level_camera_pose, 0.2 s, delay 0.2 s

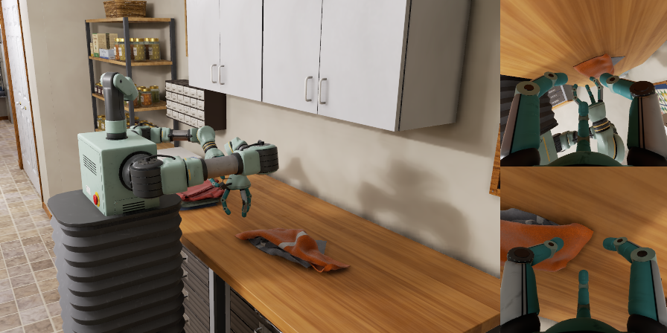R -36 660 1679, 5 99 -12, -39 13 91, 68, tips 0 -43 147, 36 21 147, -36 21 147. L -107 605 1897, 39 67 -64, 85 0 52, 57, tips 0 36 147, 31 -18 147, -32 -18 146. Base. Camera 765, 0 28 96, 100 -1 0
R491665670505599488461513591068t500500500i500500500m500500500 L473651724539567436585500552057t500500500i500500500m500500500 B500500500

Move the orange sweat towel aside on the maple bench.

R493673671504599490461510591077t500496500i505503500m496502500 L473651724539567436585500552056i501499500m499500500
